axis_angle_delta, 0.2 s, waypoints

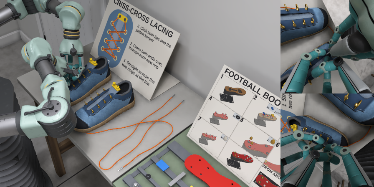R 440 69 117, 32 34 -89, -85 -32 -43, 7, tips 0 24 114, 5 1 144, -5 1 144. L 457 82 121, -19 -41 -89, -84 -41 36, 21, tips 0 -28 102, 12 -6 147, -12 -7 146. Base. Camera 461 -954 1000, 18 69 -70, 97 -26 0

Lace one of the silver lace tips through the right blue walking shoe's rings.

right position: -0.4 -0.7 -1.3; rotation: 0.36 0.07 0.93 6.8; gripper: 1.7; thumb: 0.0 0.0 0.0; index: -1.8 -0.3 -1.1; middle: 1.8 -0.3 -1.1
left position: 1.7 0.3 0.1; rotation: 0.98 0.19 -0.01 4.2; gripper: 2.1; thumb: 0.0 0.0 0.1; index: 0.0 0.0 0.0; middle: 0.0 0.0 0.0
base: 0.0 0.0 0.0
